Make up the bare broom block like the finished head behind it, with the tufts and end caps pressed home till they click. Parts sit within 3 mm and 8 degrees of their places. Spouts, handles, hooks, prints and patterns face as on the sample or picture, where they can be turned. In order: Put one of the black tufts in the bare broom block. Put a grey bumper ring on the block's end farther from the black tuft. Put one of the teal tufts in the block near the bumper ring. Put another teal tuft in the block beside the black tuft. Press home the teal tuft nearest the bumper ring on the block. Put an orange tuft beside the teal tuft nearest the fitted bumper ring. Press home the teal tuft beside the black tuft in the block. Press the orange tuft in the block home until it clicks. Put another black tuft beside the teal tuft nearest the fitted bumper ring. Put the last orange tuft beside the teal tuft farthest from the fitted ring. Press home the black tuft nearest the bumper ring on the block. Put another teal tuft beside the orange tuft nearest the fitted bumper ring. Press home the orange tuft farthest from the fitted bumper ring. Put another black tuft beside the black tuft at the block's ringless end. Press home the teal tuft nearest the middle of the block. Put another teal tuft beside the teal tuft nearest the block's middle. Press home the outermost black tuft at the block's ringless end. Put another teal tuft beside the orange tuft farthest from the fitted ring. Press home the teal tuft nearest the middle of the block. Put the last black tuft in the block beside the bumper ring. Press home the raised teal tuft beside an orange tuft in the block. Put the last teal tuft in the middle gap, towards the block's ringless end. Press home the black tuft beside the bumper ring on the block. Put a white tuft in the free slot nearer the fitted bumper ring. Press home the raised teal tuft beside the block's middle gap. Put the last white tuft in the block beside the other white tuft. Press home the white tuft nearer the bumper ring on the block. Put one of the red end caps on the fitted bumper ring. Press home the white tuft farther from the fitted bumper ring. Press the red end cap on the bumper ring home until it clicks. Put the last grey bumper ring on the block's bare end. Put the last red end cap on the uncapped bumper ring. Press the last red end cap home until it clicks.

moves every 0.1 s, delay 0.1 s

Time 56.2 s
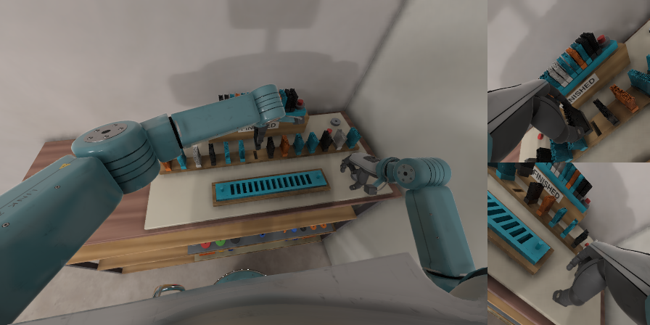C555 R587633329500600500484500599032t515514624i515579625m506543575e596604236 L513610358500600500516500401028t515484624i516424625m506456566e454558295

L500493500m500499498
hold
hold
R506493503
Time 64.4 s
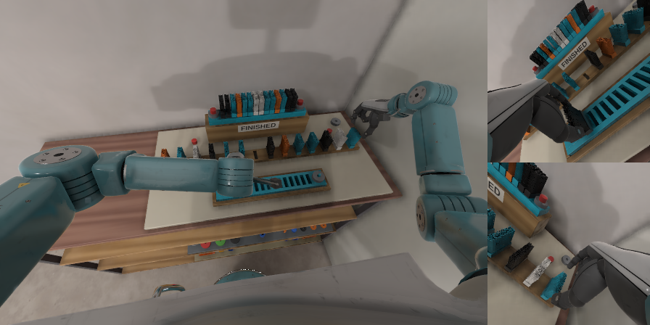C555 R604618372499600499484501599040t515509624i515584625m506543574e601589281 L498624322500600500517500401029t515484624i516424625m506455563e429568291

hold
Lt502484498i501516497
R499502500 Lt502488498i501512498
R500507500 L500501500t500496500i500504500
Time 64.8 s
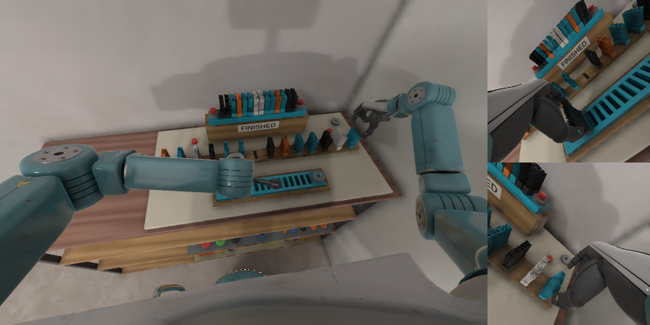C555 R605619373500600500484500599040t515509624i515584625m506543574e601589281 L498624322500600500517500401029t515484624i516425625m506455563e429568291

R500512500t500503500i500497500 Lt499500500i500499500
R500514500t500509500i500492500 Lt499501500i500499500
R500514500t500501500i500499500 L500499500t500502500i501498500
R500512500t500505500i500495500m500500499 L500498500t500502500i500498500
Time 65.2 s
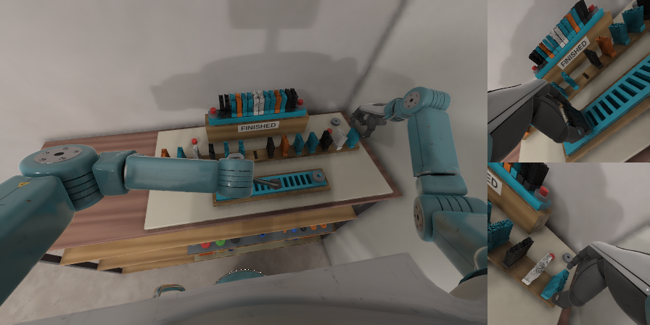C555 R605623373500600500484500599035t515512624i515580625m506543574e601590280 L498624322500600500517500401032t515485625i515423625m506455563e429568291

R499511500t501511499i501490499m500500497 L500496500t500505500i500495500m500500502
R499507501t501517498i501484498 L500490500i500494500m500501506
R500504500i501486498m500500497 L500484501
R500504500t501517497i501485497m500500497 L499483507m500500506
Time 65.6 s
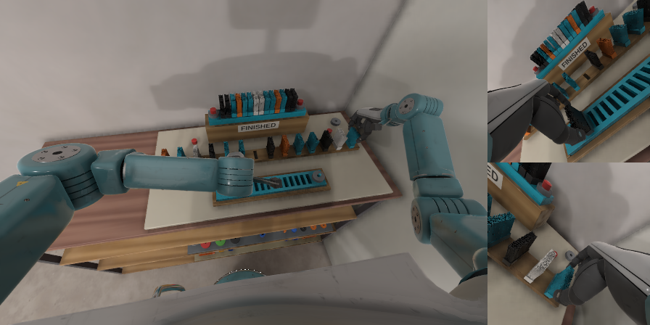C555 R605627373500600500484500599029t515516624i516576625m506543572e600591280 L498622322500600500517500401038t515490625i516418626m506456565e429568291

Rm500500497 L498486514i499499500m500500506
R500502500m500500497 L496493522
R500499500m500500497 L496500526
R500493500 L497506518m500500501e501497501
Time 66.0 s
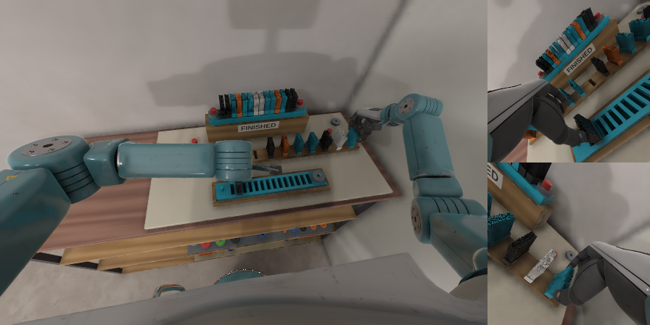C555 R605627373500600500484500599028t515516624i515576625m506543568e600590280 L497617327500600500517500401040t515491625i515416626m506456573e428564292

R500486500m500500497 L499510506
R500477500e501496504 L500512500
R500472500 L500514499t500499500
R500470501m500501498 L499515499
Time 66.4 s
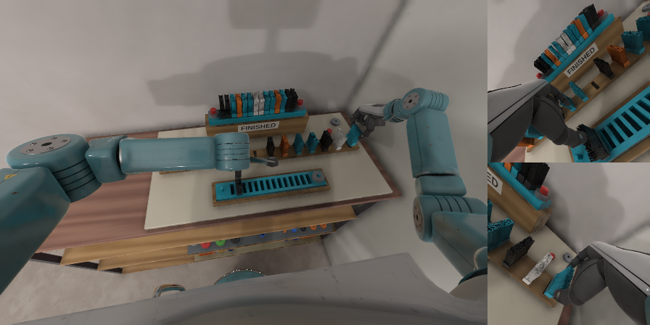C555 R605621373500600500484500599028t515516624i515576625m506543565e600590281 L496619332501600500517499401042t515493624i515415626m506456574e428564293

R500470501 L499513498t502497500
R500472501 L498503498
R500476501 L498494498t503496501
R500485501 L499492499
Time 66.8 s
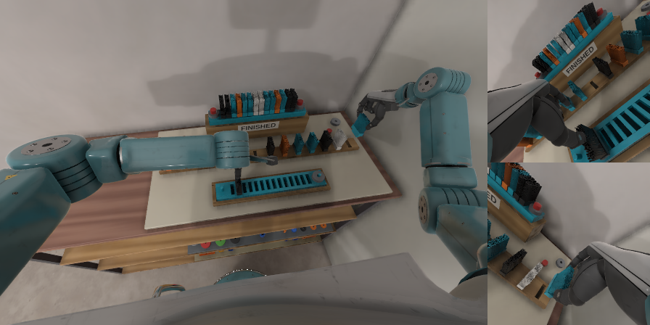C555 R605609373500600500484500599029t515516624i515576625m506544563e602586284 L496619332501600497516497401040t514491624i515415626m506456574e428564293

Lt500500501
R500499500
Lt499501500
R499500499 L500499501
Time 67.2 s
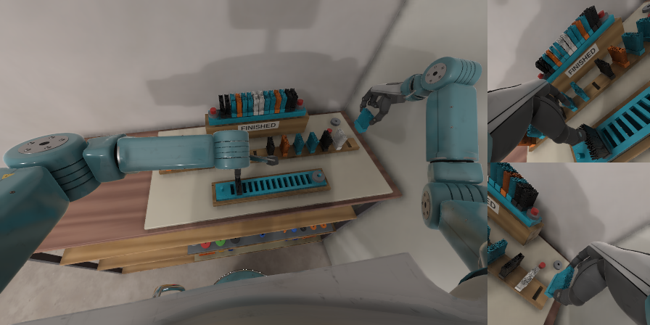C555 R605605373500600500484500599029t515516624i515576625m506544563e603585285 L496617332500600499517499401039t515490625i515415626m506456574e428564293

R493496495 L496497502
R484493489 L490494503
R471494479 L483494505
R460497470 L478495507e480493497
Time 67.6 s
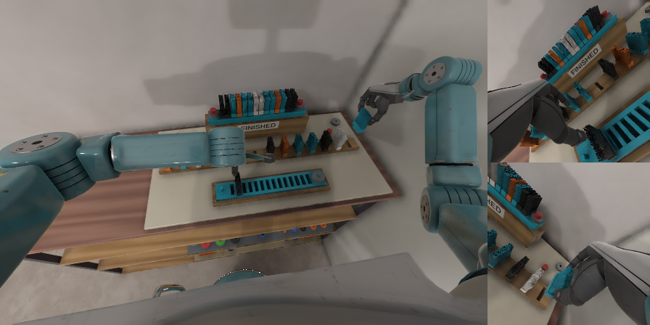C555 R600603369500600500484500599029t515516624i515576625m506544563e603586283 L493615333500600500517500401039t515490625i515415626m506456574e426563292

R455498466500499500500 L472496509e476491496
R454499465 L467498511e473492493
R453501465 L465499512e472494490
R453501466 L465500512e473495489
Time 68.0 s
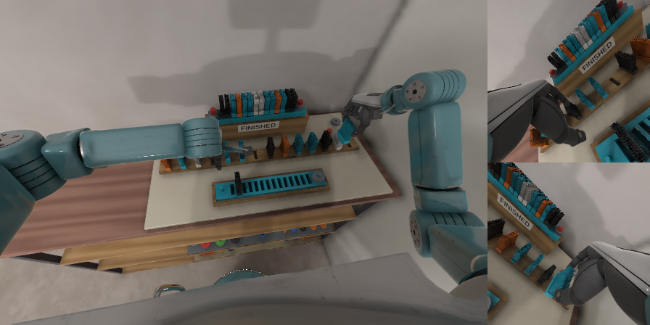C555 R581602355500600501484499599029t515516624i515576625m506544563e599594275 L481614337500600500517500401039t515490625i515415626m506456574e416560290

R454500466 L465500511e474495489
R454500466 L465500512e475495488
R454501466 L465500512e477494488
R456503467 L466501512
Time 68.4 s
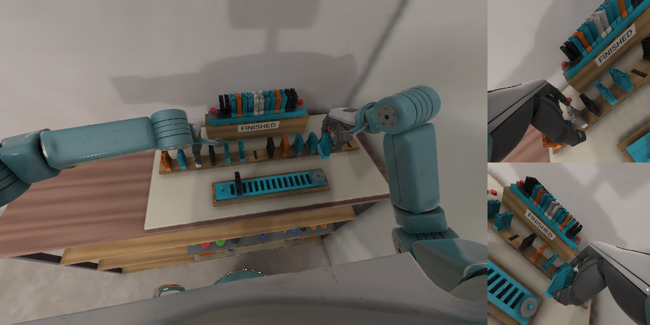C555 R561602340500600501484499599029t515516624i515576625m506544563e593601269 L466614342500600500516500401039t515490625i515415626m506456574e405558285

R465508474 L468503511
R475513482 L471505510
R487521490 L477507507
R496527497 L482508505
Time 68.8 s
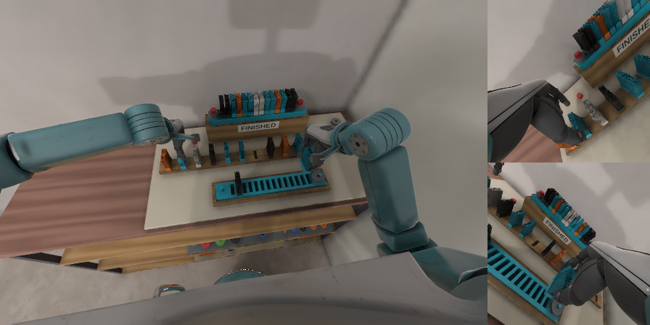C555 R548606330500600500484500599029t515516624i515576625m506544563e587605264 L452615346500600500517500401039t515490625i515415626m506456574e397556280

R500530500e500505476 L489508504
R500529500 L494507503
R500525500 L498505501
R500520500500499500500 L499503500
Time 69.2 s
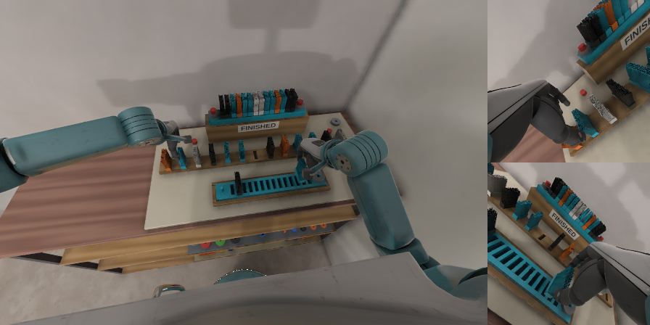C555 R547619330500600500484500599029t515516624i515576625m506544563e586607255 L448619348500600500517500401039t515490625i515415626m506456574e395557278

R500514500
R500510500
R500505500 L500500500500501500500
hold
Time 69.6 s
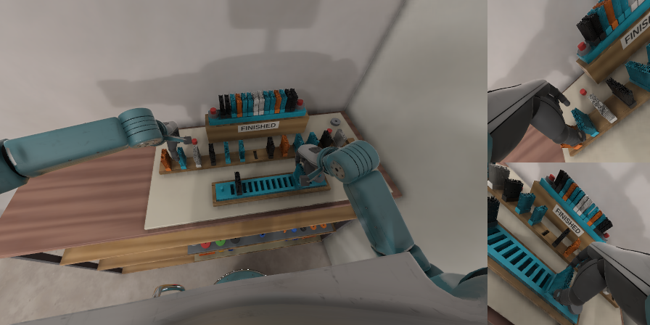C555 R547624330500600500483500598029t515516624i515576625m506544563e587608251 L448619348500600500516500401039t515490625i515415626m506456574e395558278

hold
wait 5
R501499500
R501497501
R501497502
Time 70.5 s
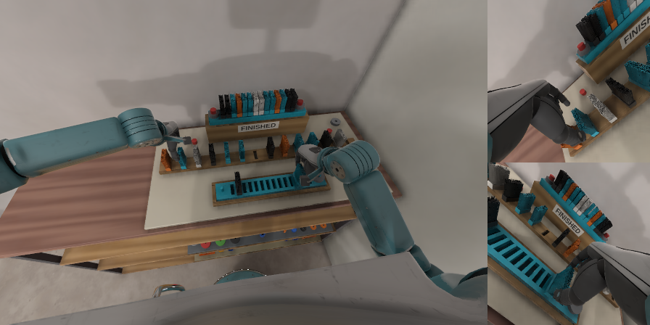C555 R547624330500600500483500598029t515516624i515576625m506544563e587608251 L448619348500600500516500401039t515490625i515415626m506456574e395557278

R501498503
R501500503
R501502502
R500504501
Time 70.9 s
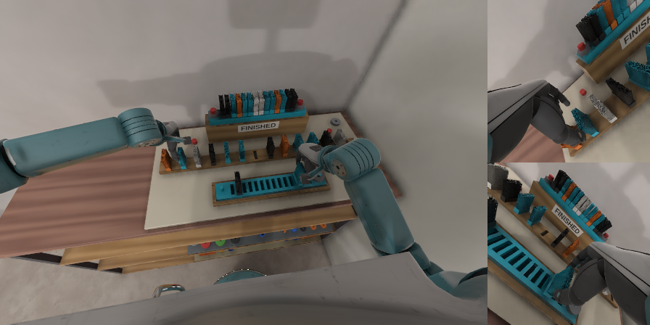C555 R548624330500600500483500598029t515516624i515576625m506544563e587607252 L448619348500600500516500401039t515490625i515415626m506456574e395557278

R500505501
hold
hold
hold
hold
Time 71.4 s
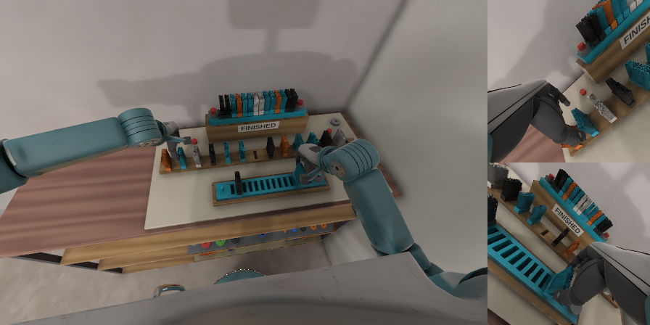C555 R548624331500600500483500598029t515516624i515575625m506544563e587607252 L448619348500600500516500401039t515490625i515415626m506456574e395557278

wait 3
R500500501
R500498501
R500497501503500498500
R500497501504500497500
R500500501503500498500
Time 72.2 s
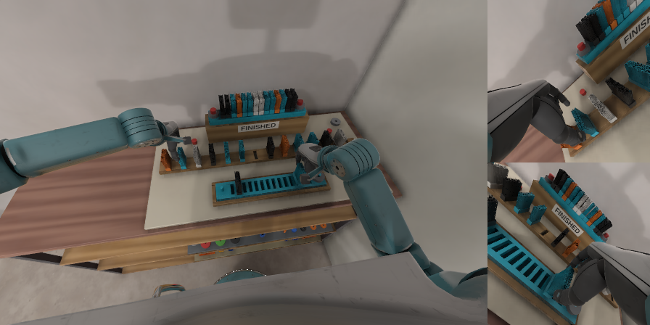C555 R548624330501600501483500598029t515516624i515575625m506544563e587607252 L448619348500600500516500401039t515490625i515415626m506456574e395557278

R500502502502501499500
R500504501
R500505501
hold
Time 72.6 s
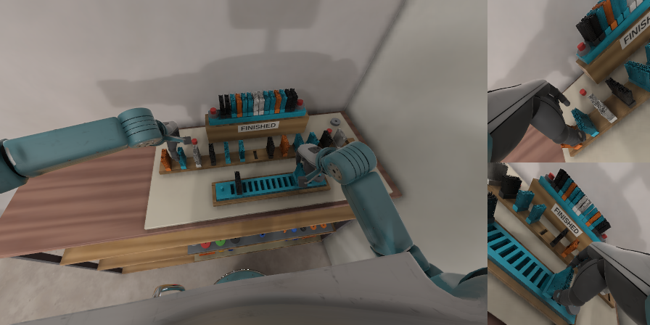C555 R548624331503600503483498599029t515515624i515575625m506544563e587608251 L448619348500600500516500401039t515490625i515415626m506456574e395557278

hold
R500500502
R500496501
R500488501502500499500
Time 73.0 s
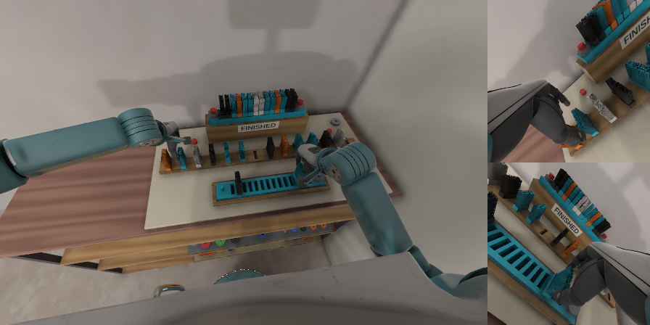C555 R548624331503600503483498599029t515515624i515575625m506544563e587608251 L448619348500600500516500401039t515490625i515415626m506456574e395557278

R499478501
R498466500503500498500
R498460498503500497500
R499467498503500498500
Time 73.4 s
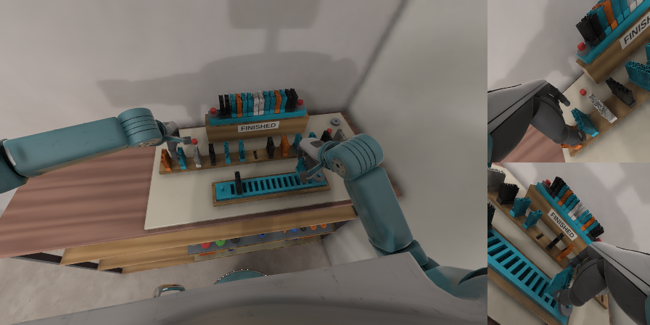C555 R547615331505600505483496599029t515516624i515575625m506544563e586607256 L448619348500600500516500401039t515490625i515415626m506456574e395557278

R499479498502499499500
R500490499
hold
hold
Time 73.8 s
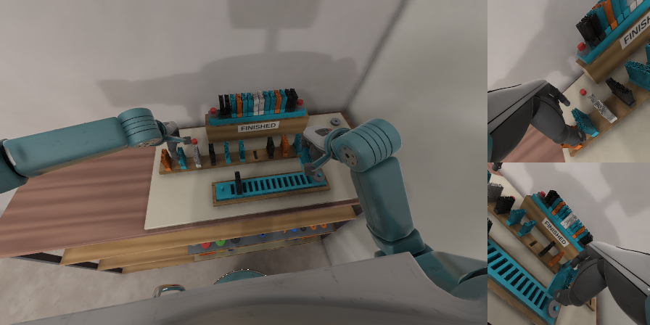C555 R547605330507599509482493598029t515516624i515575625m506544563e585606262 L448619348500600500516500401039t515490625i515415626m506456574e395557278

hold
R501501499499500504500
R502503498499500507500
R501513498499500506500
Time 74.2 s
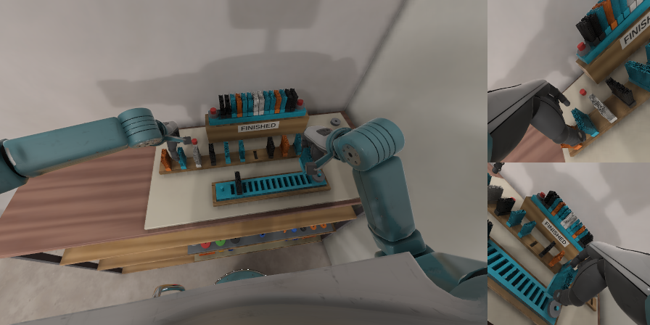C555 R547605330503600508483493598029t515516624i515575625m506544563e585606261 L448619348500600500516500401039t515490625i515415626m506456574e395557278

R500523499
R500528500
R500528500
R500523500
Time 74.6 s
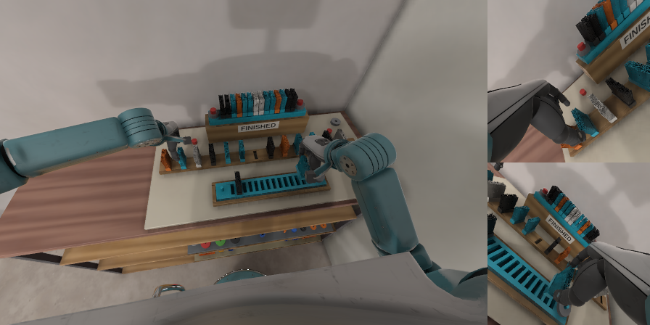C555 R547615329500600507483493598029t515516624i515575625m506544563e586608253 L448619348500600500516500401039t515490625i515415626m506456574e395557278

R500517500
R500511500
R500508500
R500506500
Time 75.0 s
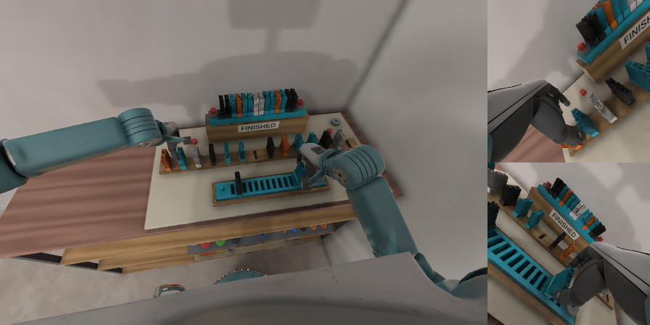C555 R547622329500600507483493598029t515516624i515575625m506544563e587608248 L448619348500600500516500401039t515490625i515415626m506456574e395557278

R500506500
hold
hold
hold
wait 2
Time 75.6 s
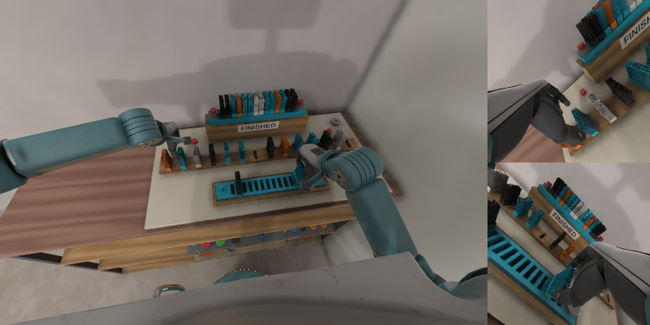C555 R547622330500600508483492598029t515515624i515575625m506544563e587608247 L448619348500600500516500401039t515490625i515415626m506456574e395558278

Rt500517497i502487498m500501500
hold
hold
R501502500
R501498500
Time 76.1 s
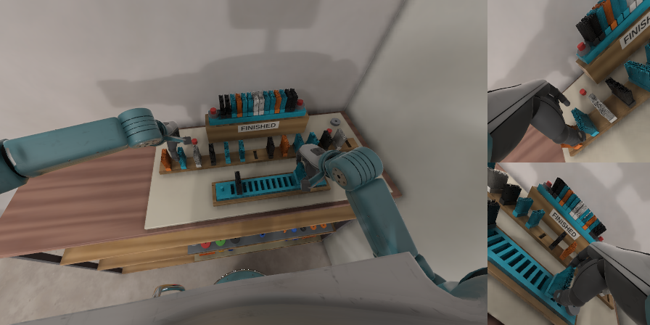C555 R547622330500600508483492598030t514515624i516575625m506545563e587608247 L448619348500600500516500401039t515490625i515415626m506456574e395558278

R500497500
R499498499
R499500498
R500502499
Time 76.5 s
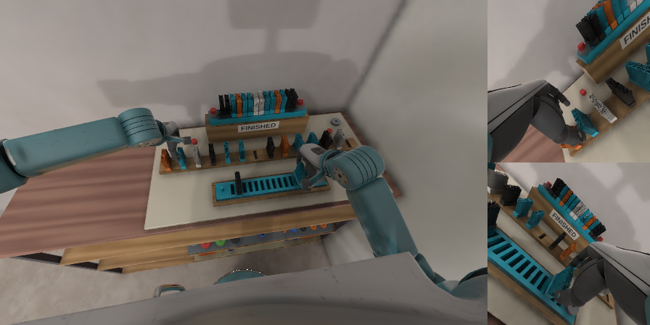C555 R547621329500600507483493598030t513516624i516576625m506545563e587608248 L448619348500600500516500401039t515490625i515415626m506456574e395557278

R500504500
R500505500t502517498i501485498
hold
hold
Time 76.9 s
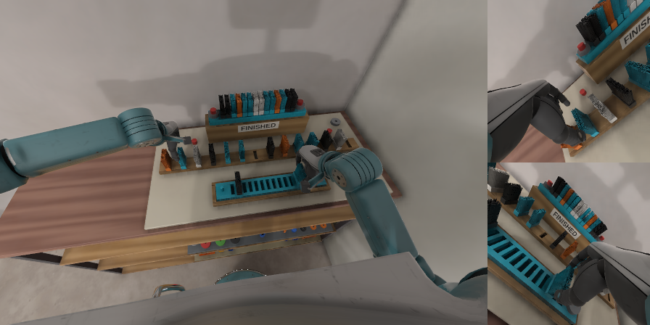C555 R547623329500600507483493598029t514517624i516576625m506545563e587608247 L448619348500600500516500401039t515490625i515415626m506456574e395557278

hold
R500502500
R500503500
R500503500
R500502500
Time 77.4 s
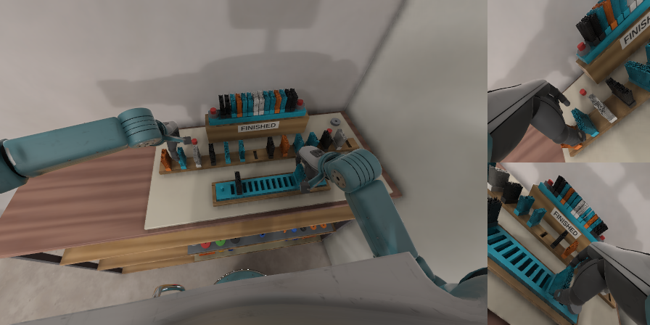C555 R547624329500600507483493598029t514517624i515577626m506545563e587608246 L448619348500600500516500401039t515490625i515415626m506456574e395557278

hold
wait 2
Rt503516498i501484497
hold
hold
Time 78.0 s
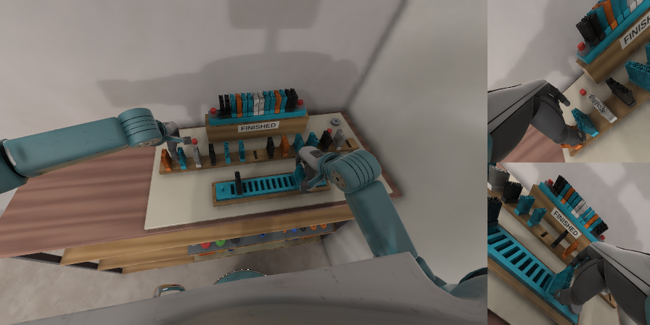C555 R547624329500600507483493598029t514517624i515577626m506545563e587608246 L448619348500600500516500401039t515490625i515415626m506456574e395557278

hold
R500502500t501509499i501491499 L500506500
Rt500501500i500499500 L500513500t500499500i500502500
Rt500499500i500501500 L500515500t500493500i500508500
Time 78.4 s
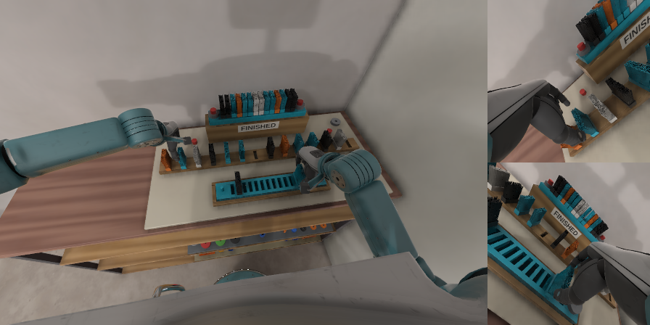C555 R547624329500600507483493598029t515517624i515577625m506545563e587608246 L448620348500600500516500401039t515490625i515415626m506456574e395558278

R500501500t500498500i500501500 L500514500t500490500i500511500
R500499500t500498500i500502500 L500512500t501500500i500502500
R500497500t500497500i500502500 L500511500t501497499i501504499e502502501
R500489501t500494500i500506500m500499504 L500509500t501491498i501510498m500500497
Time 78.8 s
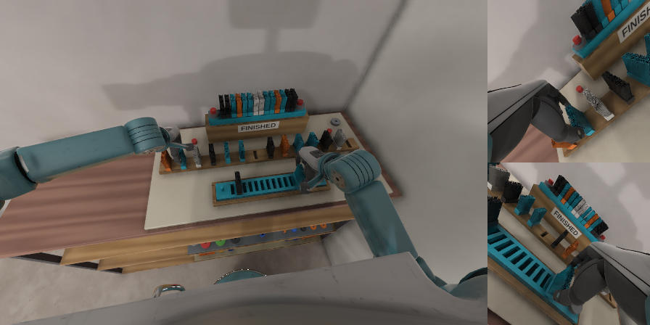C555 R547624329500600507483493598033t515515624i515579626m506545563e587608246 L448625348500600500516500401031t515485625i515422626m506456574e396561277

R500482502t500495500i500505500m500498507 L500504500t501485498i502515498
R499481507m500498508 Lm500500497
R498485515m500500506 Lt501483498i502515498m500500497
R497493525m500500504 L500500500m500500497
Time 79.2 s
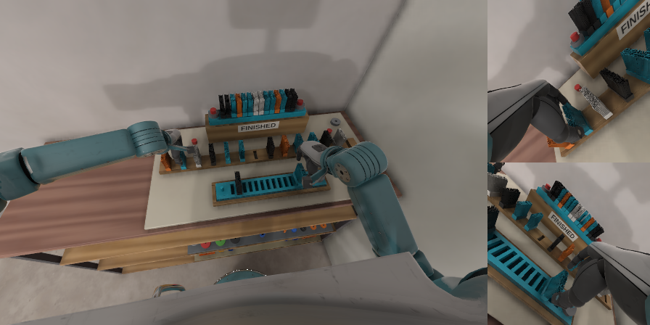C555 R547618330500600507483493598039t515509624i515584626m506543570e586608251 L448628348500600500516500401029t515484624i515424625m506456571e397561278

R496500529 L500497500i501516497m500500497
R497507520 L500491500m500500497
R499511507m500500501 L500485500
R500512500 L500477500m500500497
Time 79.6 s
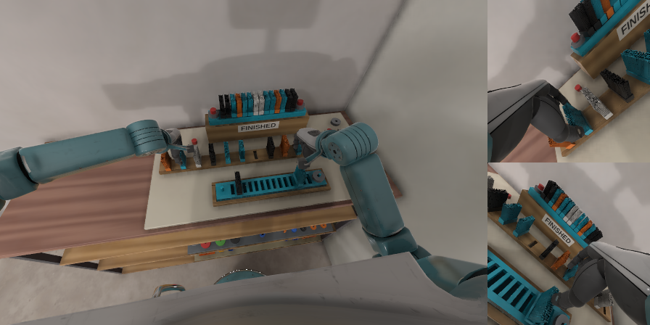C555 R546617340500600507483493598040t515509624i515585626m506543573e584607260 L448626347500600500516500401028t515484624i515424625m506456567e396560277

R501514499 L500472500
R501515499t500501500 L500470501500500500500
R501514499t501502501 L500470502m500499498e496484502
R501504499t501502501 L500472502e497484503
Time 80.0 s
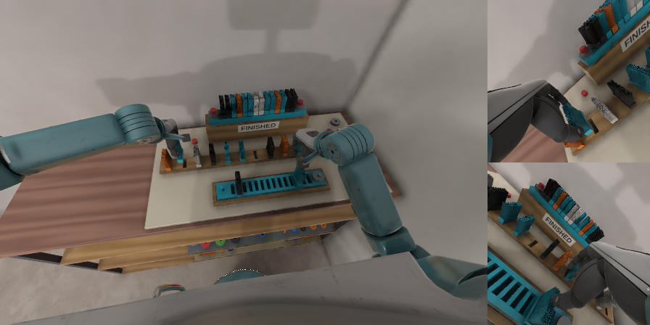C555 R546618341499600506483494598041t515508624i515585626m506543574e584607260 L448615348500600500516500401028t515484624i515424625m506456564e394556278

R501495499 L501476501e498487502
R500493499 L501486501
R500495499 L500494500
hold
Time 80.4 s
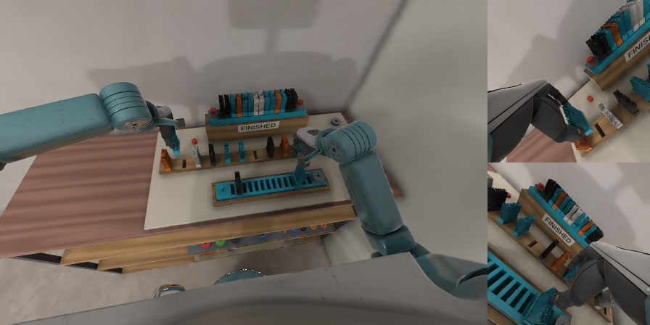C555 R546616340500600506483494598039t515510625i515585626m506543574e583607260 L448605348500600500516500401029t515484624i515424625m506455563e393550278

Rt500499500
hold
hold
R499497504 L509496496
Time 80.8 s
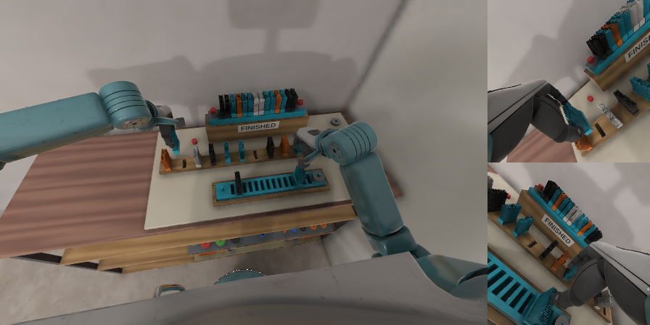C555 R546616340500600507483493598040t515509625i515585626m506543574e584607260 L448605348500600500516500401029t515484624i515424625m506455563e393550278

R497494510499500500500 L520492491
R496494516 L534493485
R495495520498501500500 L545497479
R493496526498501500500 L552499476e529504520
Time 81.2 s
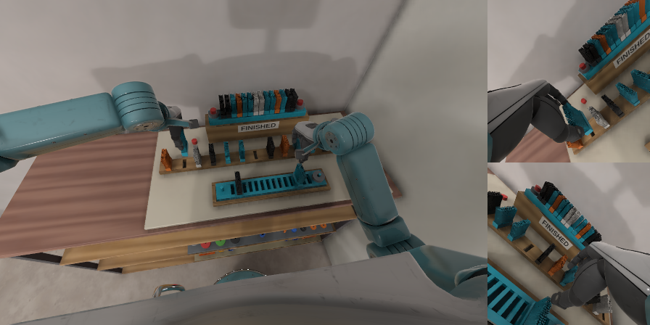C555 R544614345500600506483494598040t515509625i515585626m506543574e582606265 L458602343500600500516500401029t515484624i515424625m506455563e397550281

R492498530498500500500 L553500476e534503521
R492503529498500500500 L552500477e538504520
R493507526498500500500 L552500477500501500500e541506518
R494508520 L552501476e544508515
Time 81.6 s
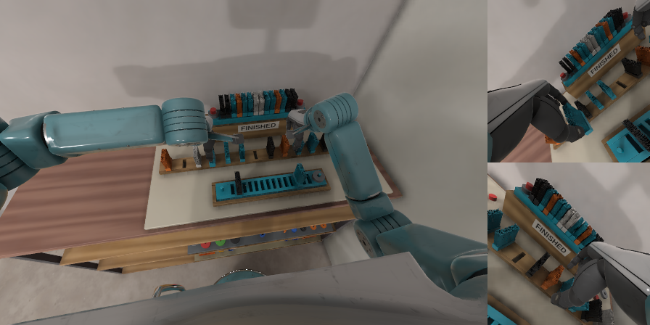C555 R541615357500600502484498599040t515509625i515585626m506543574e577603276 L481602333500600500516500401029t515484624i515424625m506455563e411552290

R496508515499501500500 L550503476e546507512
R498507509 L541507481
R499506504 L530513487
R499504501 L516521493
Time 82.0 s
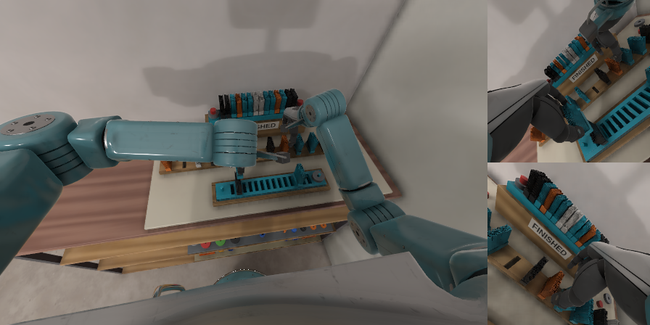C555 R539618362500600500485500599040t515509625i515585626m506543574e574601281 L500604324500600500515500401029t515484624i515424625m506455563e429556295

L505527497
R500501500 L500529500
L499529500
R500501500 L499525500e500509497
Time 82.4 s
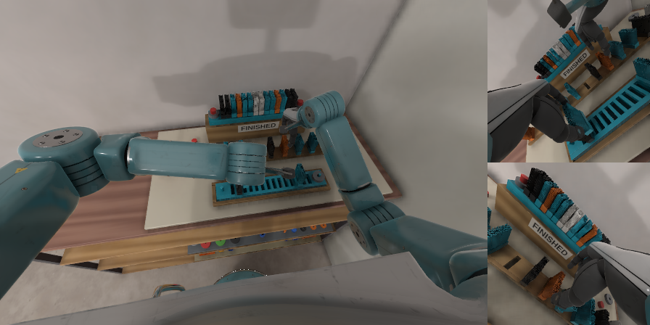C555 R539619362500600500484500599040t515509625i515585626m506543574e574601280 L503616323500600500515500401029t515484624i515424625m506455563e434562294

R500501500 L500520500
L500514500
R500501500 L500510500
L500505500
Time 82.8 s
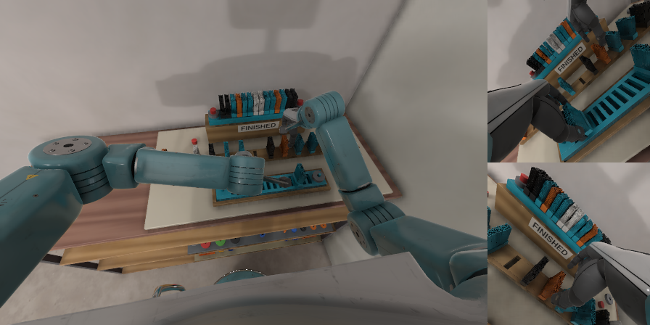C555 R539619362500600500484500599040t515509625i515585626m506543574e574601280 L503624323500600500515500401029t515484624i515424625m506455563e434565293

hold
hold
R500506500 L500501500t500488498i502512498
R500512500t500501500i501498500 Lt500496500i501504500
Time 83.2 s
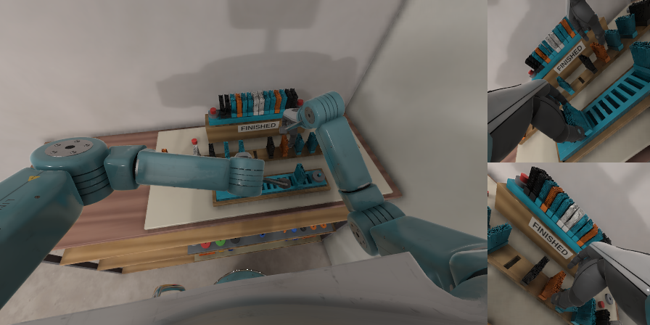C555 R539619363500600501485500599040t515509625i515585626m506543574e574601280 L503624323500600500515500401029t515484624i515424625m506455563e434566293

R500515500t500507500i501492500 Lt500501500i500499500
R500514500t500510500i500489500 L500499500t500501500
R500512500t500510500i500495500 Lt500502500i499498500
R500511500t500499500 L500496500i500498500
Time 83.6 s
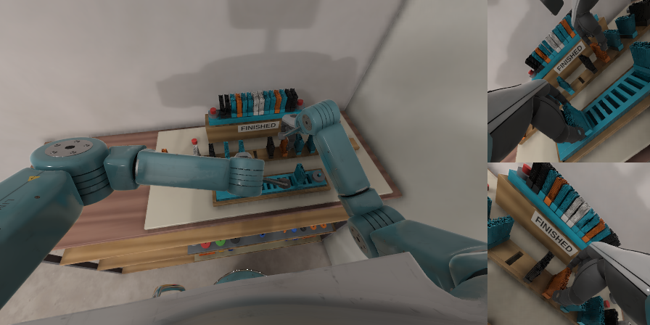C555 R539625363500600501484500599031t515514625i515577626m506543574e574602278 L503624323500600500515500401032t515486625i515422625m506455563e434566293

R500510500499500500500t501504499i501494499m500500499 L500490501t500505500i500494500m500500502
Rt501509498i501487498m500500497 L500484502t500505500m500501506
R500501500t501515497i502484497 L499483506
Ri501486498m500500497 L498485513t500501500m500500506
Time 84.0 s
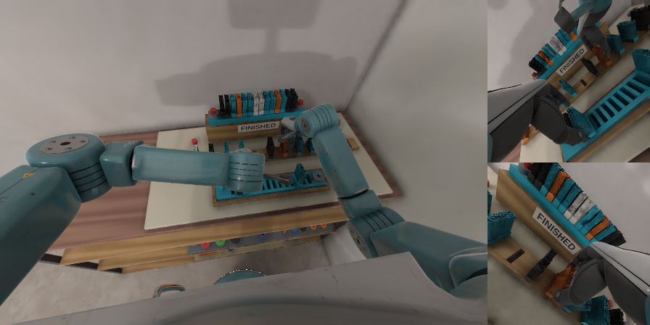C555 R539628363500600500484500599029t516515624i515575625m506543572e574603277 L503620323500600500515500401039t515490625i515417625m506456567e434565293

R500499500t500516498i501484497m500500497 L496493522m500500506
R500496500m500500497 L496500527e499492503
R500491500m500500497 L497506519
R501485501i502484497m500500497 L499510506m500500501
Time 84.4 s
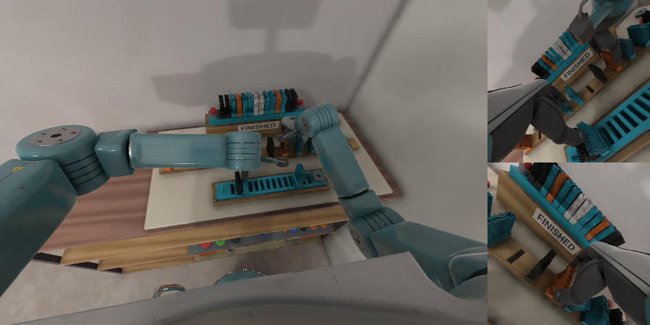C555 R539627362500600500484500599028t515516624i515575625m506543569e574603277 L502617332500600500515500401039t515491625i515416625m506456573e433561294

R500477501 L500512500m500500501
R500472500m500500497 L499514499
R500470500 L499515499
R500470501 L498513498
